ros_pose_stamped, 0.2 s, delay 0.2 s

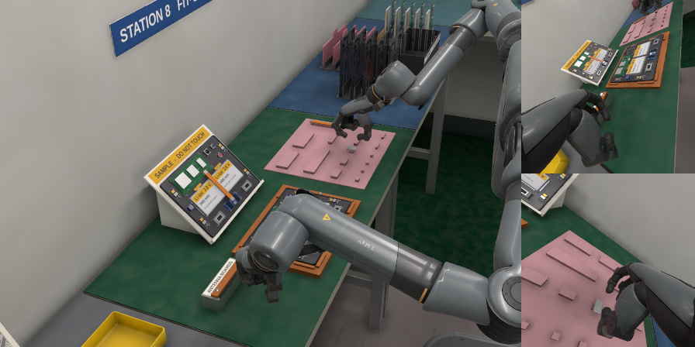R 484 -246 42, 1 0 -100, 97 -25 1, 14, tips 17 25 108, 26 67 109, 6 44 74, -13 40 67. L 501 428 77, 0 -1 -100, -70 71 0, 9, tips 17 -28 107, 26 -64 109, 6 -44 74, -13 -40 66. Base. Camera 184 1219 869, 31 -79 -53, -94 -34 -5
right_pose: {position: {x: 0.4837, y: -0.2458, z: 0.0417}, orientation: {x: 0.790, y: 0.613, z: 0.003, w: 0.004}}
right_gripper: {position: 0.0141}
right_thumb: {thumb_x: 0.0175, thumb_y: 0.0250, thumb_z: 0.1076}
right_index: {index_x: 0.0258, index_y: 0.0672, index_z: 0.1089}
right_middle: {middle_x: 0.0056, middle_y: 0.0439, middle_z: 0.0745}
right_ring: {ring_x: -0.0131, ring_y: 0.0404, ring_z: 0.0668}
left_pose: {position: {x: 0.5007, y: 0.4278, z: 0.0766}, orientation: {x: 0.378, y: -0.926, z: 0.003, w: 0.002}}
left_gripper: {position: 0.0092}
left_thumb: {thumb_x: 0.0173, thumb_y: -0.0282, thumb_z: 0.1075}
left_index: {index_x: 0.0255, index_y: -0.0643, index_z: 0.1089}
left_middle: {middle_x: 0.0056, middle_y: -0.0437, middle_z: 0.0744}
left_ring: {ring_x: -0.0131, ring_y: -0.0405, ring_z: 0.0664}
base: {forward: 0.0000, left: 0.0000, turn_left: 0.000}

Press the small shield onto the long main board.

right_pose: {position: {x: 0.4843, y: -0.2463, z: 0.0373}, orientation: {x: 0.791, y: 0.612, z: 0.002, w: 0.004}}
right_gripper: {position: 0.0142}
right_thumb: {thumb_x: 0.0170, thumb_y: 0.0256, thumb_z: 0.1072}
right_index: {index_x: 0.0257, index_y: 0.0670, index_z: 0.1085}
right_middle: {middle_x: 0.0056, middle_y: 0.0439, middle_z: 0.0741}
right_ring: {ring_x: -0.0133, ring_y: 0.0404, ring_z: 0.0669}
left_pose: {position: {x: 0.5008, y: 0.4279, z: 0.0758}, orientation: {x: 0.378, y: -0.926, z: 0.003, w: 0.002}}
left_gripper: {position: 0.0097}
left_thumb: {thumb_x: 0.0174, thumb_y: -0.0283, thumb_z: 0.1075}
left_index: {index_x: 0.0259, index_y: -0.0643, index_z: 0.1089}
left_middle: {middle_x: 0.0056, middle_y: -0.0437, middle_z: 0.0745}
left_ring: {ring_x: -0.0132, ring_y: -0.0405, ring_z: 0.0665}
